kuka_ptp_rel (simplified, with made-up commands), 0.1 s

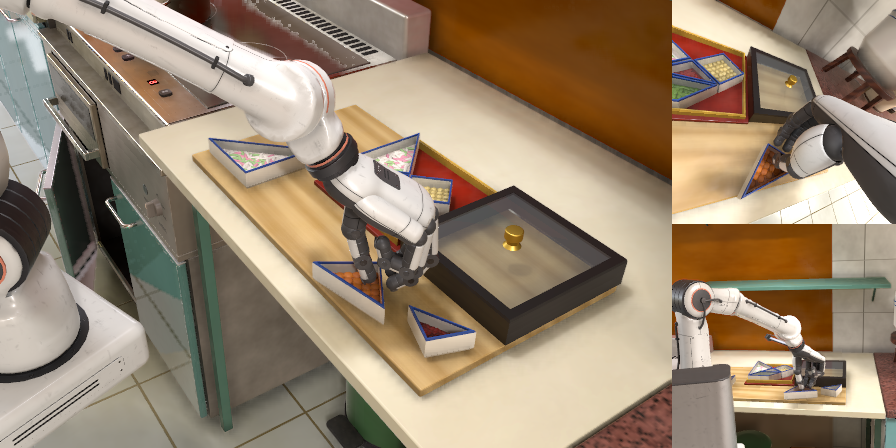R joints 51 -6 125 -8 32 -8, 388 -371 57, -4 6 -100, 63 -77 -7, 12, tips 21 50 177, 34 83 178, 9 83 178, -14 57 94, -30 56 84. Torso joints 453. Base. Camera -262 -807 709, 63 50 -59, 62 -78 1

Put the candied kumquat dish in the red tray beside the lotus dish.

PTP_REL {A1 -0.01, A2 0.15, A3 0.06, A4 0.05, A5 -0.24, A6 0.08}
GRIP(11.5)
